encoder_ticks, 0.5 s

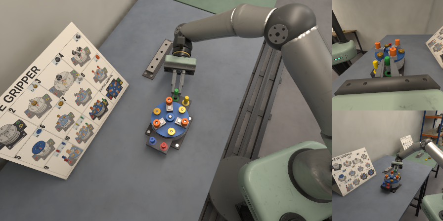R joints -12 62 13 72 42 105 39, 450 316 105, -86 46 -21, 47 88 1, 14. Torso joints 523. Base. Camera 155 464 686, 37 -14 -92, -34 -94 1
1908,2754,2191,2869,2531,3238,2491,14,523,0,0,2048

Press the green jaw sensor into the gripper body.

1906,2765,2188,2863,2527,3235,2491,0,523,0,0,2048
